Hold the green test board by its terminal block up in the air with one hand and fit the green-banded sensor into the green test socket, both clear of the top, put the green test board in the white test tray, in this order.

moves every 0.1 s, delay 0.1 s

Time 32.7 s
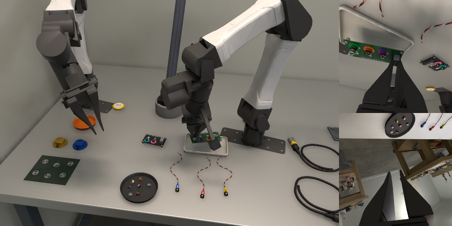C535 R464605378547564439585485550016 L523632410497589545401503488008

L503500507
L502500505501503501500
hold
hold
L502504503500500499500
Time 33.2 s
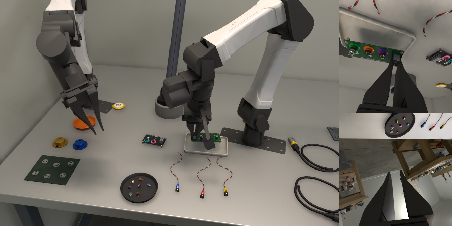C535 R464605378547564439585485550016 L523632412498589546400500496008

L502509503499500498500
L502514503
L503517503499501498500
L503516503
L503514502
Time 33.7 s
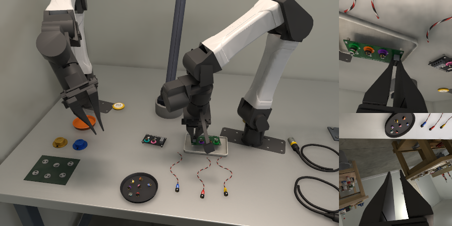C535 R464605378547564439585485550016 L523637413500589545400501496008

L502510500499500499500
L502507500
hold
hold
L502504501500500499514
hold
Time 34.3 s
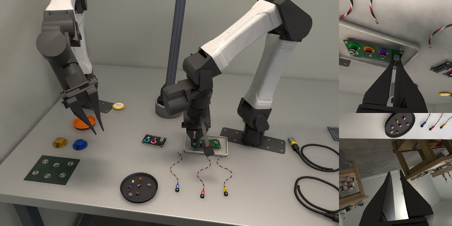C535 R464605378547564439585485550016 L523640413500590544400501496008

hold
hold
L501498500
L500489500499500500500
L499477498499500501500
L497464493
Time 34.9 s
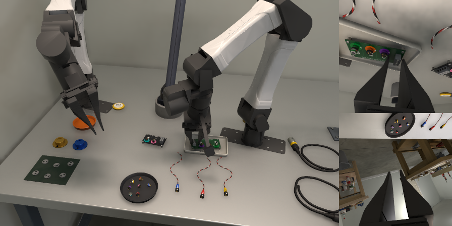C535 R464604378547564439585485550016 L524639413501589545400503496022

L497462491
L499466490
L501475492
L501482495
L499488497
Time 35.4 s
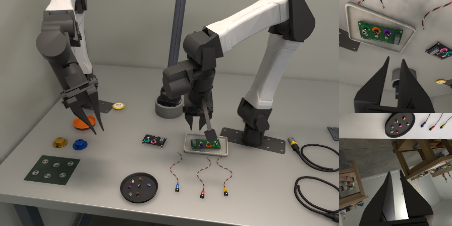C535 R464604378547564439585485550016 L524625410500590545400502496022

hold
L499496498
hold
hold
hold
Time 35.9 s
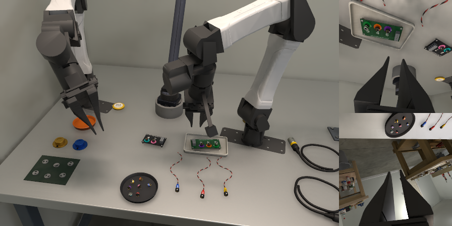C535 R464604378547564439585485550016 L524622410500590545400502496022

hold
hold
hold
hold
hold
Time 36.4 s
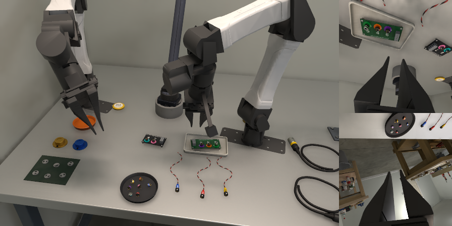C535 R464604378547564439585485550016 L524622410500590545400502496022

done
